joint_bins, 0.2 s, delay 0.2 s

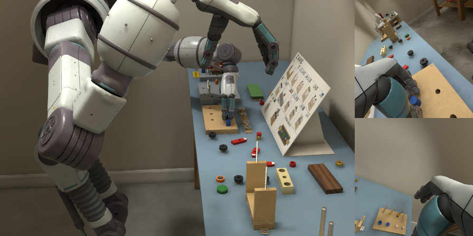R joints 31 70 35 117 70 -111 25, 470 -601 1352, 1 1 -100, 96 -26 1, 119, tips 21 -14 152, 30 130 154, 6 130 155. L joints 36 49 -32 106 84 -76 -59, 543 229 849, -1 0 -100, 0 100 0, 27, tips 21 -34 153, 34 -82 155, 9 -82 155. Torso joints 531. Base. Camera 331 -1613 1696, 0 91 -42, 100 -2 -3

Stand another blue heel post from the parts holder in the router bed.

128 128 128 128 128 128 128 255 128 128 128 128 128 128 128 128 128 128 128 128 128 128 128 128 58 128 128 128 128 128 128 128 128 128 128 128 128 128
